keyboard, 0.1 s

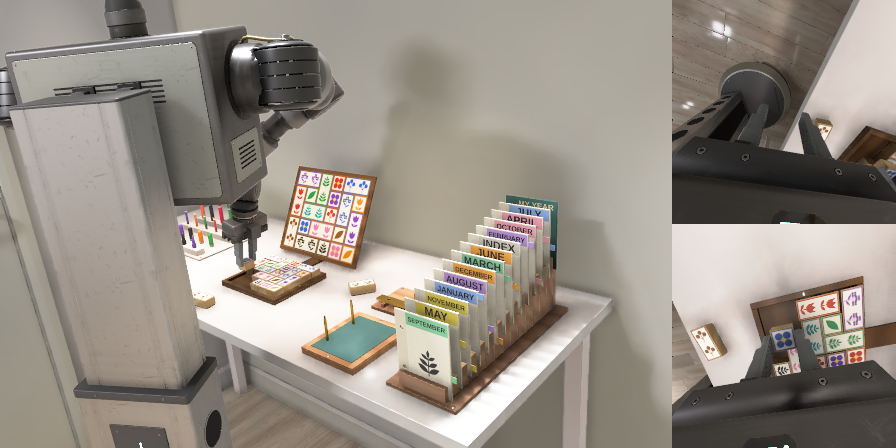R -296 580 1440, -14 98 14, 69 0 72, 30. L -504 570 1307, 0 100 0, 59 0 81, 44. Base. Camera 1452, -4 33 94, 99 11 0

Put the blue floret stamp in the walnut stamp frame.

R> f1 x8
